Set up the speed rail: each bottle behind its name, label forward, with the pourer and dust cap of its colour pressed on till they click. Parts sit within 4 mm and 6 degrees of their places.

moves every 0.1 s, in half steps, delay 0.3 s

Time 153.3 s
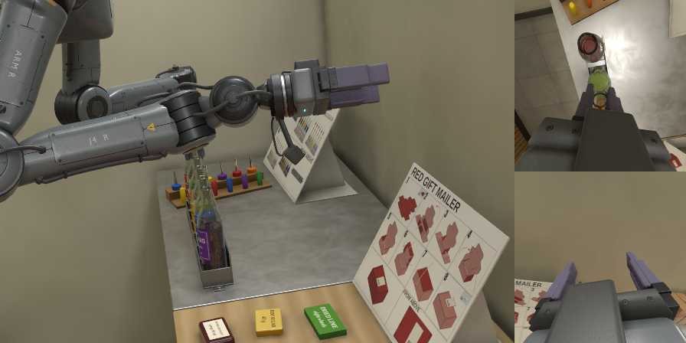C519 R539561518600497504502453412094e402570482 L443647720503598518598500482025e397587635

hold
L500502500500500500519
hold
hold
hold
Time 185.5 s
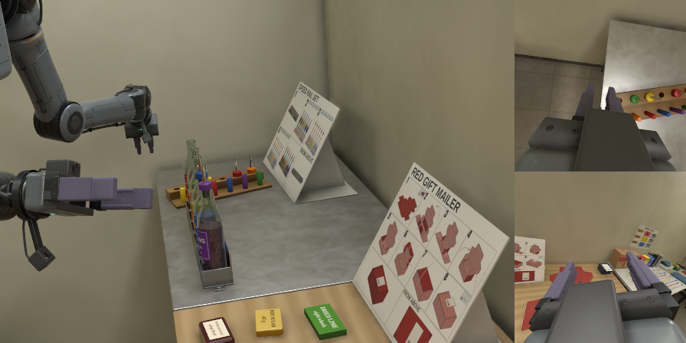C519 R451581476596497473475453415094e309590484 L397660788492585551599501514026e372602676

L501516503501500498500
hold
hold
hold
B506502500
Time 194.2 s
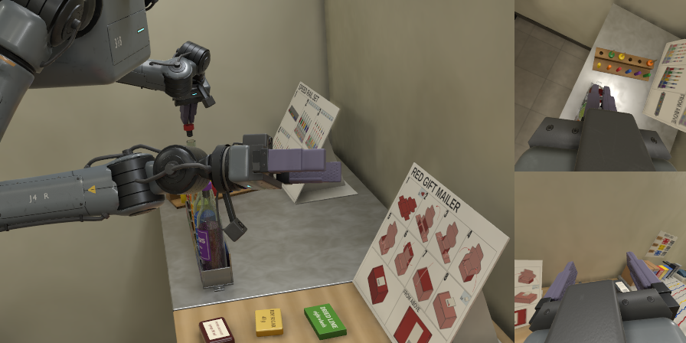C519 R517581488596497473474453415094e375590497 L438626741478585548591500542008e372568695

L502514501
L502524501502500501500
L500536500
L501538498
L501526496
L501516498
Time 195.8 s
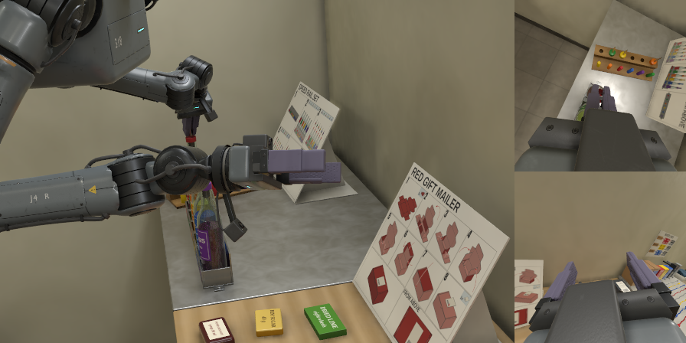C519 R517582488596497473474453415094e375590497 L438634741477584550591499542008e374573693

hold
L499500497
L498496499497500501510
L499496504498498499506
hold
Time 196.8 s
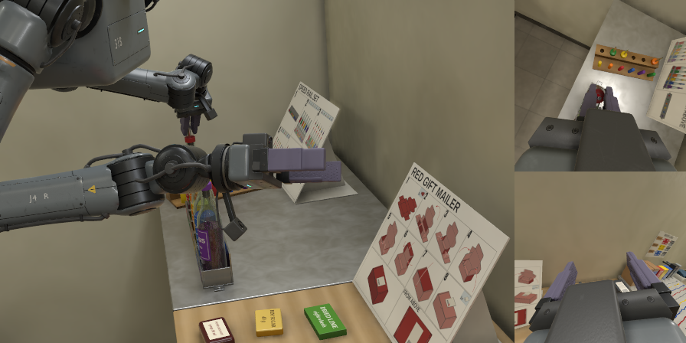C519 R517581488596497473474453415094e375590497 L438634741477584549591500542014e374574691

L502460501
L504450506499502502500
L506452513e495490502
L515466529500506500500e503530469
L524486543500510500500e523558462
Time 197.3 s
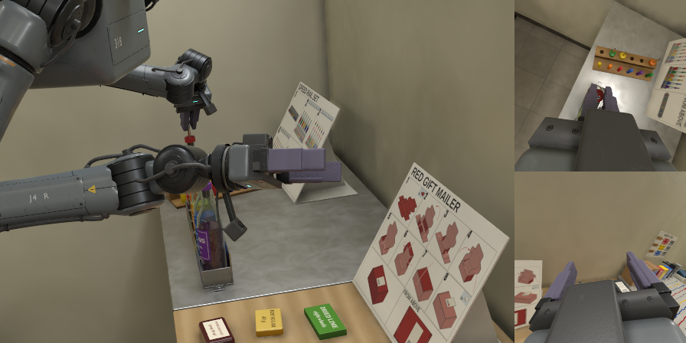C519 R517581488596497473474453415094e375590497 L438629741477584549591500542018e373570694

L534510562500514500500e551578466
L543530578500516500500
L545542584500516500500
L544546581500518500500
L542548580501518498500
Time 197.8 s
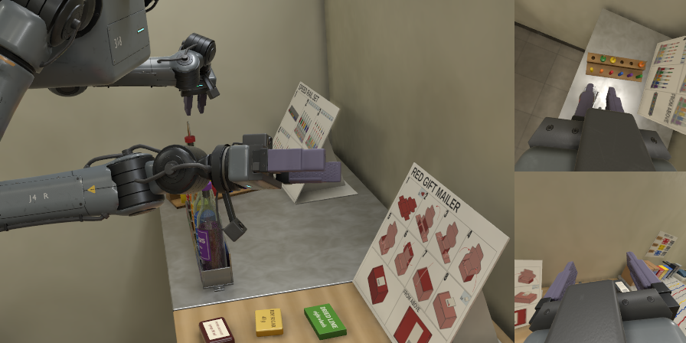C519 R517581488596497473474453415094e375590497 L443623751480585550594501535026e378580689

L544550581503518499500
L545550579502518501500
L544548581502518501500
L544548581500518500500
L546548582500518500500
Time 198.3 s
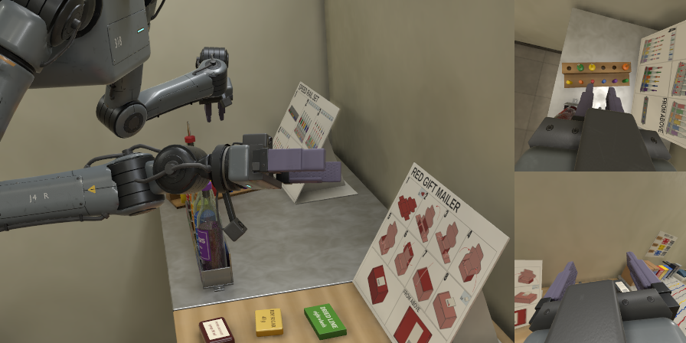C519 R517581488596497473474453415094e375590497 L455635773489585551598500520026e411603677

L544546581503518499500
L542548580503518499500
L540556571500516500500
L533562560500512500500
L520564542502508501500
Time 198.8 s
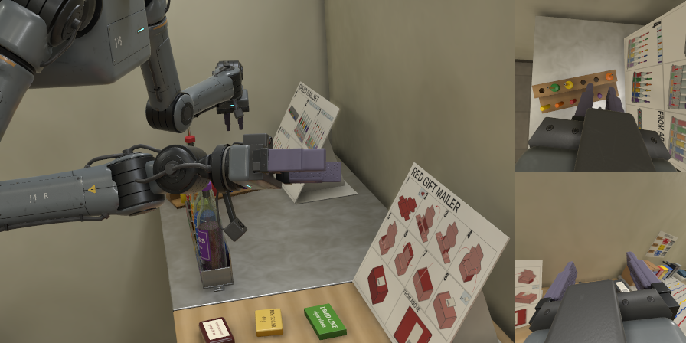C519 R517581488596497473474453415094e375590497 L467649795498586552600501503026e437604683

L510560523503506499500
L504546512
L500528506
L500512504
hold
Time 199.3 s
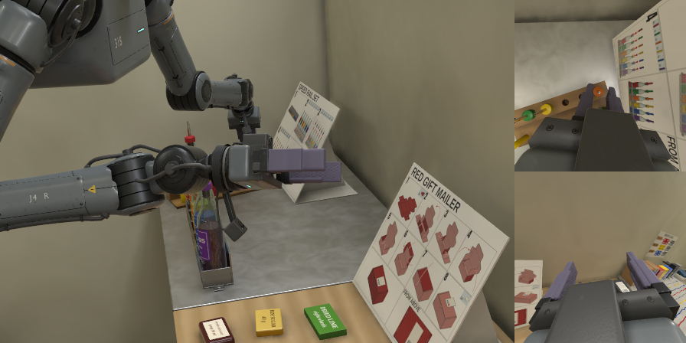C519 R517581488596497473474453415094e375590497 L475666809504586552600501492026e447596697

hold
hold
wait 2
L500520500
L500540500
L502548501
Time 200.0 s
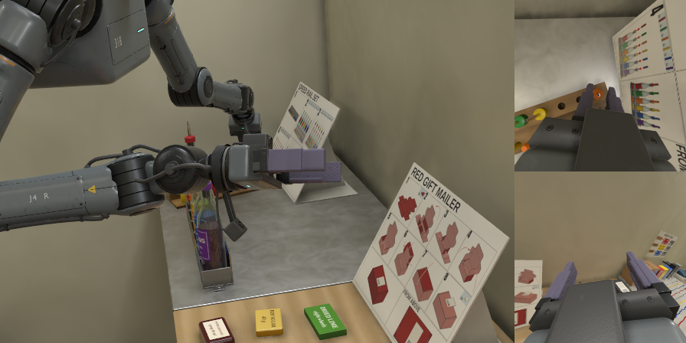C519 R517581488596497473474453415094e375590497 L475670810504585552600500492026e448594699

L502550501
L500538500
L499524497
L501512498
hold
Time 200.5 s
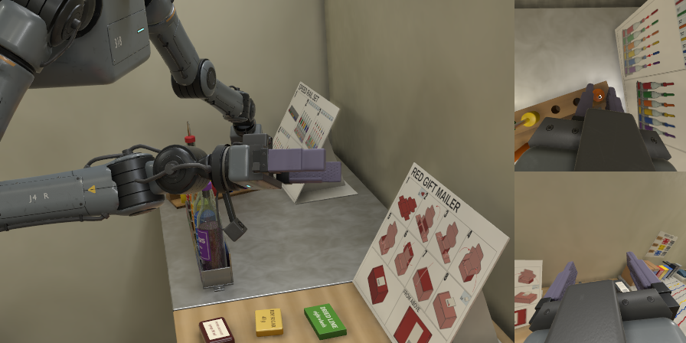C519 R517581488596497473474453415094e375590497 L476680810504585552600500492026e450589706

hold
L498500499502500501474
hold
L500502500500500500500
L502500501
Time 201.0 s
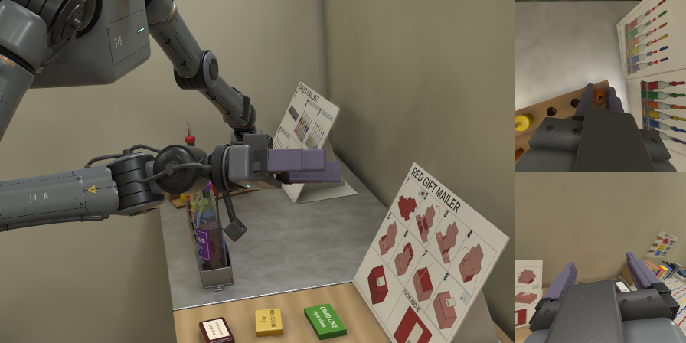C519 R517581488596497473474453415094e375590497 L476683810504585552600500492026e451586709

hold
hold
hold
hold
hold
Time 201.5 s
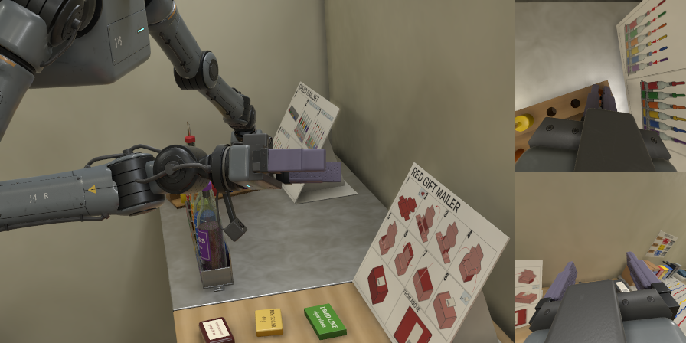C519 R517581488596497473474453415094e375590497 L476683810504585553600501492008e451586709

hold
L498484499
L498466499
L500454500501500498500
L500448500
L500458500500500500500
L500476500
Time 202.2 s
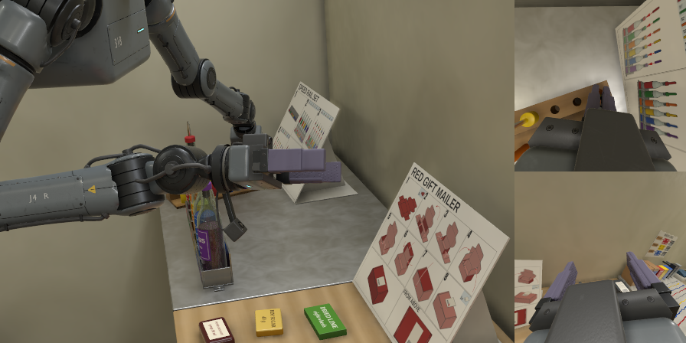C519 R517581488596497473474453415094e375590497 L475678809504585553600500492007e450590704

L501488503
hold
hold
hold
B496499504
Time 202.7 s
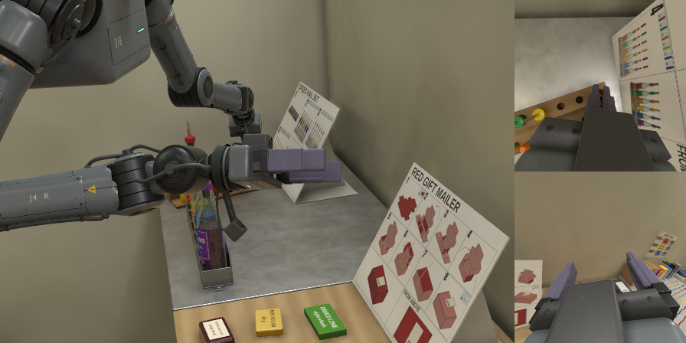C519 R517581488596497473474453415094e375590497 L476670809504585553600500492007e448595699

B486497517
B471495533
B458491548
B449488558
B446487563
B447488561
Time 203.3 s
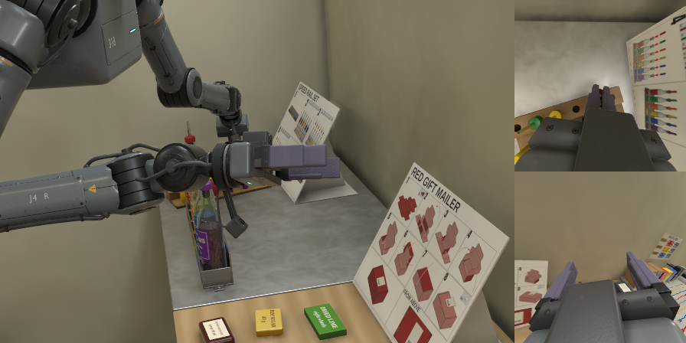C519 R517581493597496478479453414094e374590495 L459670812502585553600500497007e436594700

B453490553
B464493541
B479496525
L508500501
hold
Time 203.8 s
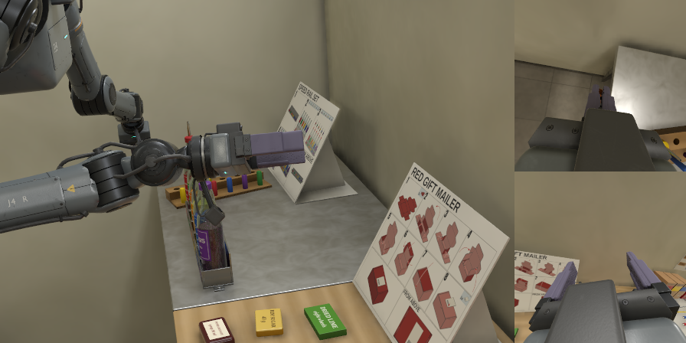C519 R507582514600497500498453412094e369590484 L379670813490585552598500519007e383594699

hold
hold
hold
hold
L500478500
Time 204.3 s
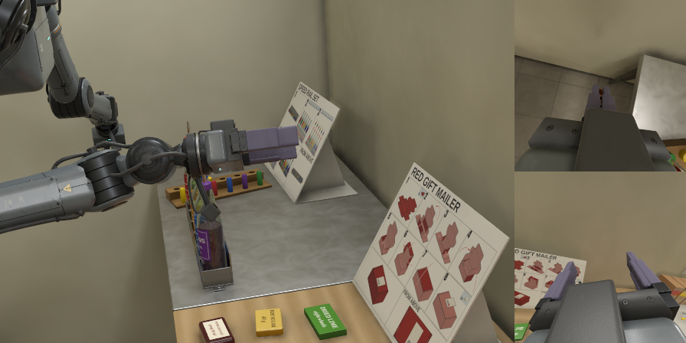C519 R506581518600496504502453412094e368590482 L366670811488585551597500524007e374594697

L501452498
L505430493500502500500
L511416489
L520426475500506500500
L533442459500510500500
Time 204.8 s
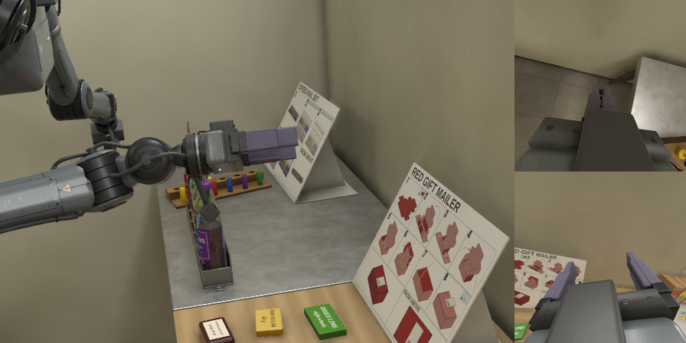C519 R506581518600497504502453412094e368590482 L365665810488585551597500524007e373596695

L545460438500514500500
L557470423500516500500
L564478417498518499500
L566480416498520499500
L566480416500520500500
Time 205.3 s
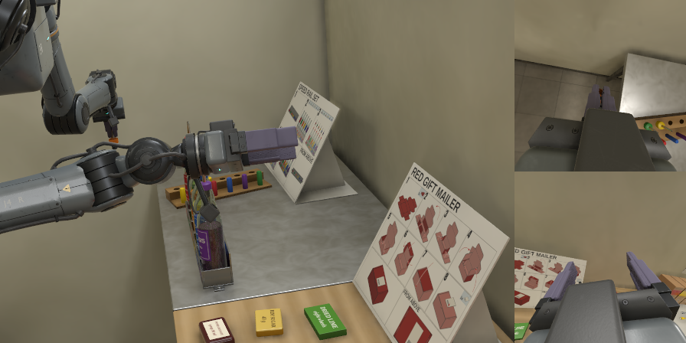C519 R506581518600497504502453412094e368590482 L372647801492585553599500516007e373602682

L564482415500520500500
L564482415500520500500
L566480416500518500500
L567480414500518500500
L564482415497520501500
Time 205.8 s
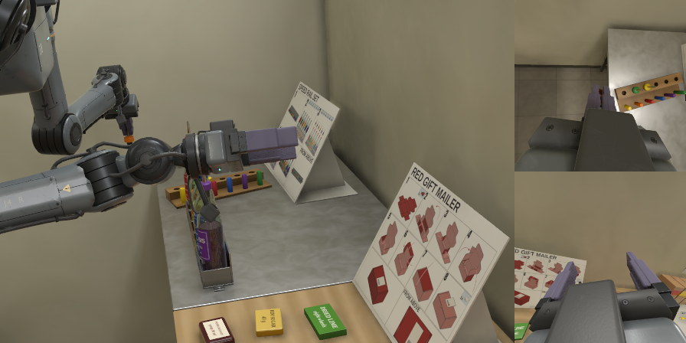C519 R506581518600497504502453412094e368590482 L390641778501585553600500498007e371608662

L564482415497520501500
L566480416500520500500
L566480416500520500500
L564480415500520500500
L566478416500520500500
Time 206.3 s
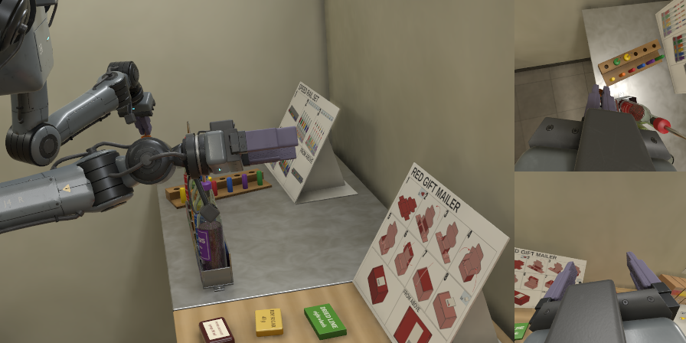C519 R506581518600497504502453412094e368590482 L408635754510585552598500480007e360608650

L567480414498520499500
L567480414498520499500
L568480412498520499500
L565482413500520500500
L564484415500520500500
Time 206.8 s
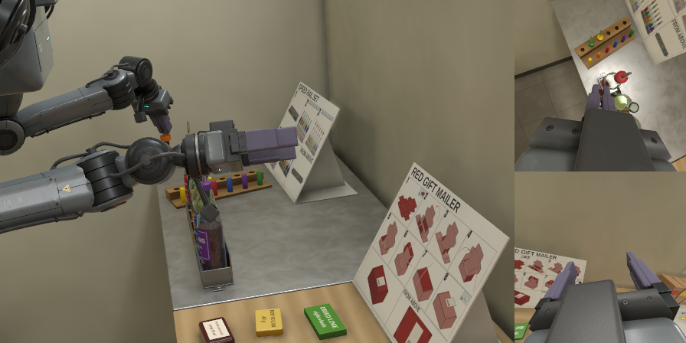C519 R506581518600497504502453412094e368590482 L426629731520585549593500463007e339601663

L556490425498518499500
L548498437498514499500
L532508456500508500500
L517512479500504500500
L507510492
